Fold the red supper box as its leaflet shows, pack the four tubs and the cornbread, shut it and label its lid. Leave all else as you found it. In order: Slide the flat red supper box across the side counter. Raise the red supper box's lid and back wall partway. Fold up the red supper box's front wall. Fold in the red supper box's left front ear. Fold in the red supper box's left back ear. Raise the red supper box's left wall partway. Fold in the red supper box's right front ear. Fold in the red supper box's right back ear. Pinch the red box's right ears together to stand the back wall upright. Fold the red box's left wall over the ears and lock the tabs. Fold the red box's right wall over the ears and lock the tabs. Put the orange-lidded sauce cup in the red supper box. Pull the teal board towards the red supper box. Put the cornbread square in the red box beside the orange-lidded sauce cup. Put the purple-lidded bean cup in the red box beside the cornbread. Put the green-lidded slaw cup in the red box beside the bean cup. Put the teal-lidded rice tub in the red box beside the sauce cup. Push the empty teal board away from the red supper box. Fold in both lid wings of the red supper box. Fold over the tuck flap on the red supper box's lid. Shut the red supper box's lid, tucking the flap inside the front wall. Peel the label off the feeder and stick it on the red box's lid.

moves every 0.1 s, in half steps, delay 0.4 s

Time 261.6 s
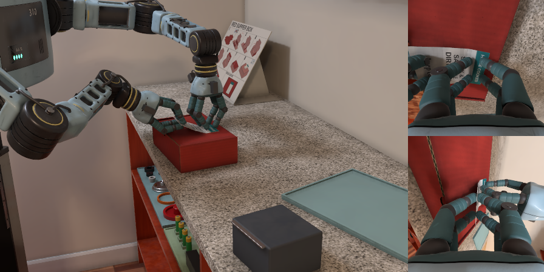C518 R479596571578553533548415521000t519496631i519508631m481506630r481494630e418569479 L499600579500600500586500552010t518513631i519486631m481486631r481513631e454533639

Rt500504498i500494497m500495498r500503499 Lr500502501
Rt500501499i500498499m500498499r500501499
Rt500499500i500501500m500501500r500499500 Lt500503501
Rt500497500i500503500m500503500r500497500 Lm500500501r500502502
Rt500495500i500505500m500505500r500495500
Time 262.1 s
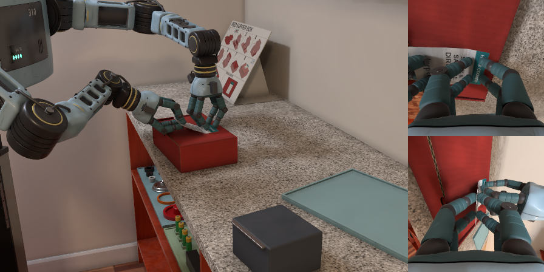C518 R479596571578553533548415521000t519495632i519508631m481506630r481494630e418569479 L499600579501600500586499552010t518513630i519486631m481486631r481513630e454534639

Rt500480499i500516500m500517500r500481500 Lt501503502m500499501r500502502
Rt500479498i500512500m500514500r500479500
R499498498t500482497m500510500r500480499
Ri500503500r500486499
Rt500495499i500499500m500499500r500494500 Lt500505502r500504502
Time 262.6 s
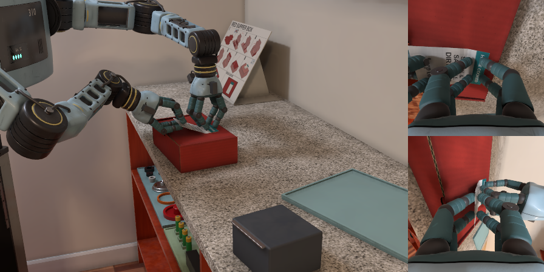C518 R479596571578553533548415521003t519492632i519511631m481509630r481491630e418569479 L499600579501600500586499552011t518513631i519486631m481487631r481513631e454534640

Rt500504501i500494499m500494499r500506500
Rt500507501i500491498m500491498r500510500 Lm500499500
Rt500507500 Lt500506502r500505502
Rt500505500m500495499r500506499
R498498499t500504500i500497500m500497500r500504500 Lm500500499
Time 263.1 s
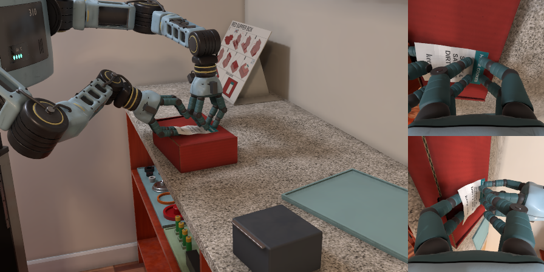C518 R480596571579552533548415521035t518471629i519522631m481522631r481472630e418569479 L499600579501600500586500552009t519512631i519486631m481486631r481512631e454533640

Rt500502500i500499500m500499500r500502500 Lm500501500
Ri500500501m500500501r500501500 Lt500506502
R500498500 Lt500506501
Ri500501501m500501501r500499500 Lr500505502
R500498500t500499501m500501501
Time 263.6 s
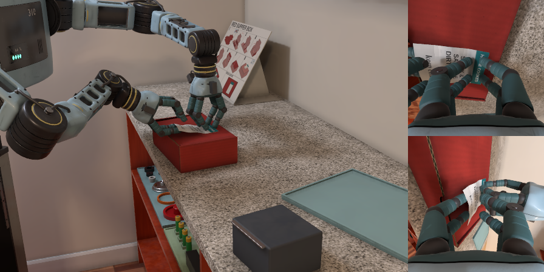C518 R479596571578553533548415521018t518480630i519514629m481513629r481481630e418569479 L499600579501600500586499552010t519513631i519486631m481485631r481513631e454534640

R500498500i500501501m500501501r500499501
Lt499504502
R500498500
R500498500t500501500
hold
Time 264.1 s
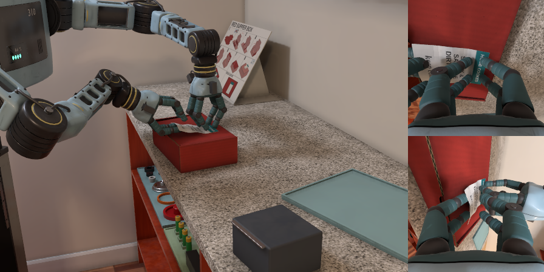C518 R479596571578553533548415521018t518480630i519514630m481514630r481481630e418569479 L499600579501600500586499552012t519515631i519486631m481486631r481513631e454534640

R500498500 Lt499503501
hold
R500498500
Rt500499500 Lt500503501
R500498500
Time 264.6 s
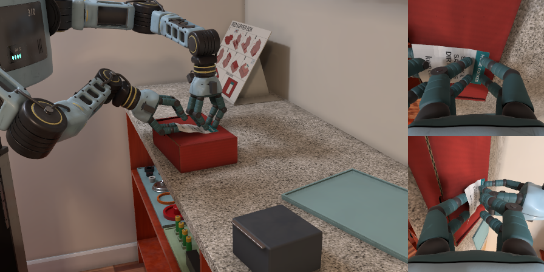C518 R479595571578553533548415521019t518480631i519515631m481515631r481481631e418569479 L499600579501600500586499552012t519515631i519486631m481486631r481514631e454534639

hold
R500498500 Lt500502502r500506502
hold
R500498500
Lt500502501
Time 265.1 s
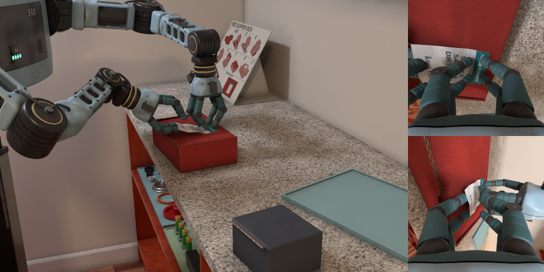C518 R479595571578553533548415521019t518480631i519515631m481515631r481481631e418569479 L499600579501600500586499552012t518515631i519486631m481486631r481513631e454534639

R500498500
hold
R498498499 Lr500505501
hold
R494500498
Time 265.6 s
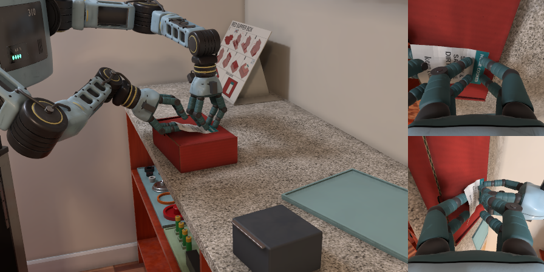C518 R479595571578553533548415521019t518479631i519515631m481515631r481481631e418569479 L499600579501600500586499552012t519514632i519486631m481486631r481514631e454533639

Lt500502501r500503501
R493500496
R493498496t500501500
R493498496
R491498495 Lr500502501
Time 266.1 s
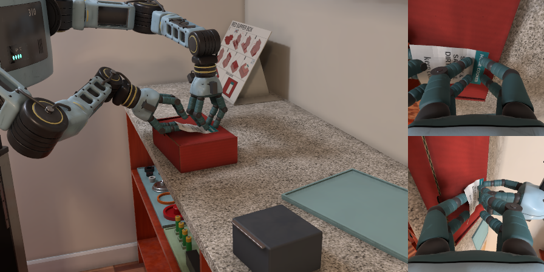C518 R479594571578553533548415521019t518479631i519515631m481515631r481480631e418569479 L499600579501600500586499551011t519514631i519486631m481486631r481515631e454533639

Ri500499500 Lm500500499
hold
Rt501497500i500508500m500508500r500496500 Lr500502501
Rt501496500
Rt500497500 Lr500501501
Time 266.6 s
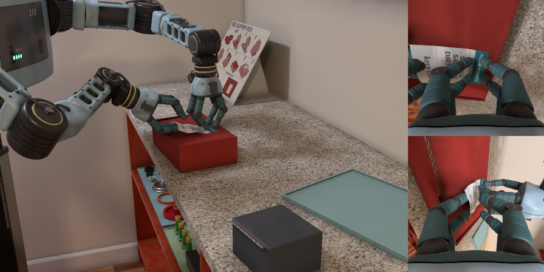C518 R479595571578553533548415521019t518480631i519515631m481515631r481480631e418569478 L499600579501600500586499551011t519514631i519486631m481486631r481515631e454533639

Lt500504501
hold
R502500499i500501500 Lr500500501
hold
hold
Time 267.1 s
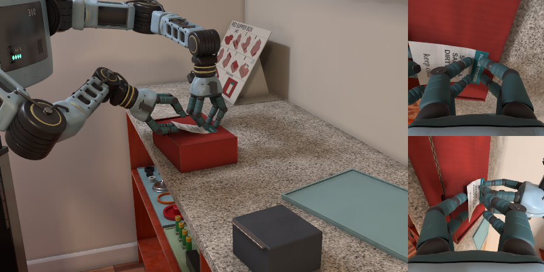C518 R478594570578553533548415521029t519477631i519521631m481522631r481477631e417569478 L499600579501600500586499552010t519513631i519486631m481486630r481515631e454534639

Lr500499500
R500500500
hold
Lt500505502m500500501
R493500496 Lr500499501
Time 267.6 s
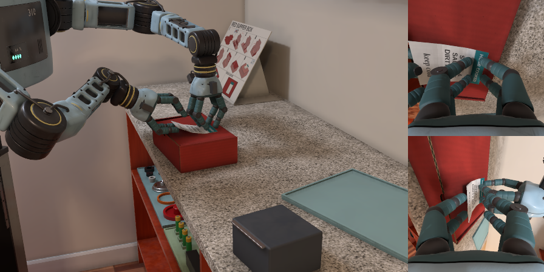C518 R478594570578553533548415521030t518477631i519523631m481523631r481477631e418569478 L499600579501600500586499552010t519513631i519486631m481486630r481515631e454534640

R478498490e497498487
R471494478e495498474 Lr500498500
R475486462e492494461 Lr500498500
R489476443e490486445 L498510499t500505502
R506464425 L498508499r500497500
R516458409497498503500 L498504499
R519456399496494507500 L498502499t500506502
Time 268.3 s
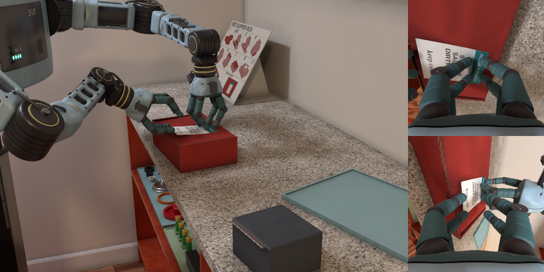C518 R475594568578553533548415521030t518477631i519523631m481523631r481477631e417569476 L499600579501600500586499552011t519513631i519486631m481486631r481515631e454534640

R515462392491486512500 L492502498r500497500
R506468386485478519500e470418397 L483502495
R501470382482474522500e463406399 L475502491r500499500
R499470382481472524500 L470504490t500502501r500498499
R497472381481472524500 L466504489t500499500r500496498
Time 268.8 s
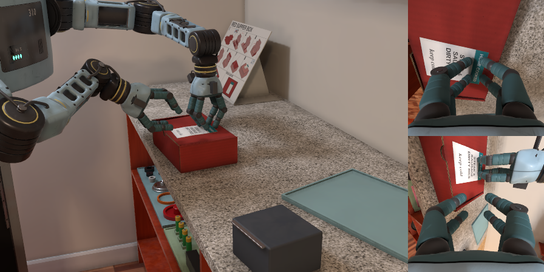C518 R476586549576556534550417524030t518476631i519523631m481523631r481477631e414563460 L499600579500600500586500552011t519514631i519486631m481486631r481513631e454534639

R497470381482470526500 L466504489r500495498
R499470382482470526500 L466504489t500497499r500498499
R501472382482470526500 L468504487t500496499r500501500
R501472382481470524500 L470504488t500496499
R501472382481470524500 L470502490t500496499r500501500e499496502
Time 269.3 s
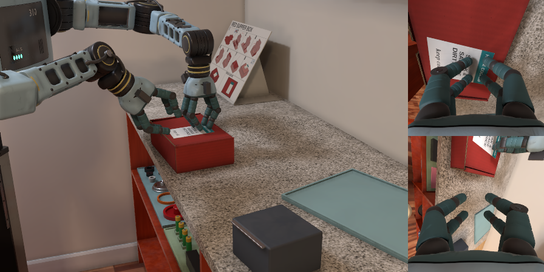C518 R476580523558572539556431545031t518476631i519523631m481523631r481477631e405544439 L494599577501600500586499552016t519519633i519486631m481486631r481514631e453533640

R499476406484476521500 L468502489
R498484446 L468502489t500497499
L470500490
L470500490t500501500
L475486493
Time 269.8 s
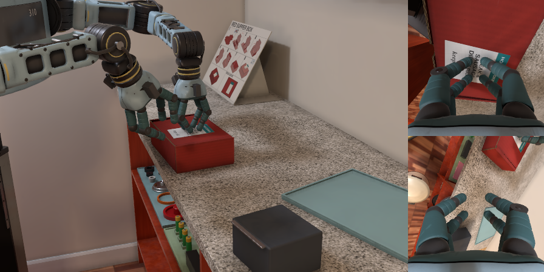C518 R476575496534586538555449567031t518476631i519523631m481523631r481477631e396533431 L487600574500600500586499552012t519514631i519486631m481486631r481514631e453534641

L485460496
R498500499 L495440511498502499500
L501434534496506499500
L504442561494510498500
L504452586494512498500
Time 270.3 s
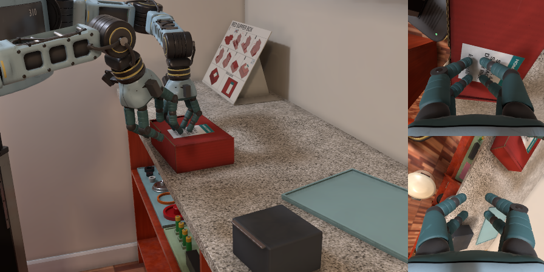C518 R476573492529588537554453570031t518476631i519523631m481523631r481477631e395532430 L481599571500600500586500552011t519514631i519486631m481486631r481514631e453533641

L504460601492514498500
L507464605493516496500
L507466605491516495500
L507466605493516496500
L507466605492516498500
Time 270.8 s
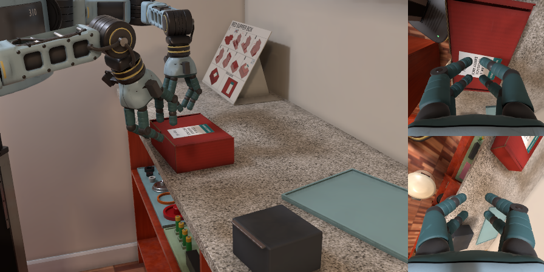C518 R476573492529588537554453570031t518476631i519523631m481523631r481477631e395532430 L482586583502600496589500546011t519514631i519486631m481486631r481514631e447529651

L507466605492516498500
L507466605492516498500
L505466605493516496500
L504472584495512496500
L501482548
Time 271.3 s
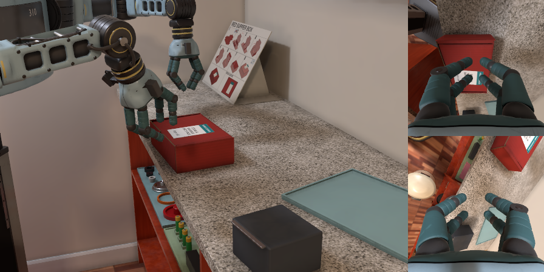C518 R476573492529588537554453570031t518476631i519523631m481523631r481477631e395532430 L484578606504599488594500534011t519514631i519486631m481486631r481514631e430526666

hold
L498498499500500500500
L499500498
hold
hold
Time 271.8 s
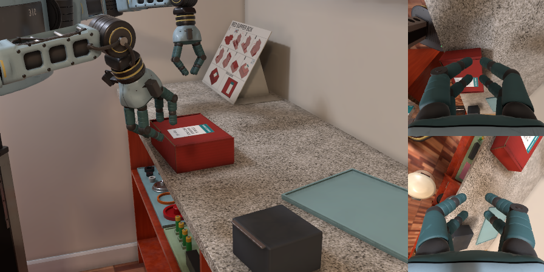C518 R476573492529588537554453570031t518476631i519523631m481523631r481477631e395532430 L485572625505598483597500526011t519514631i519486631m481486631r481514631e417524672

R496498501
R494498500
R494498500
hold
hold
hold
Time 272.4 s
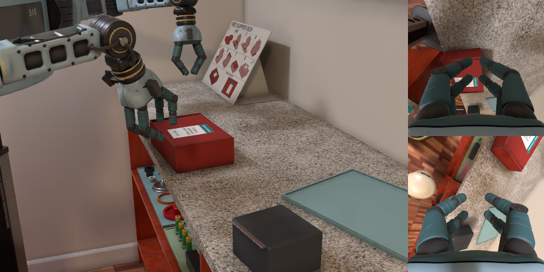C518 R476573492529588537554453570031t518476631i519523631m481523631r481477631e395532430 L486572625504598483597500526011t519514631i519486631m481486631r481514631e417524672

R498494499t500490500i500511500m500511500r500489500 L496492501t500511500i500489500m500489499r500511500
R498488499t500481500i500520500m500520500r500480500 L497488503t500523500i500477500m500477499r500523500
R496484499 L497484503t500526500i500473500m500473500r500527500
R496482499 L497484503
R496482499 L497482503
R498482499 L497482503t500503500
